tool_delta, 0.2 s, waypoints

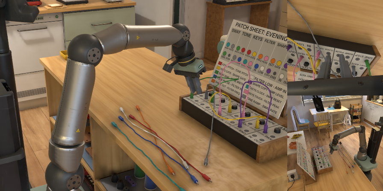R 190 527 1304, 32 94 11, -66 14 73, 18. Base. Camera 677, 0 39 92, 100 0 0

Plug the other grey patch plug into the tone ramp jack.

R521469510500527484503 B500500500
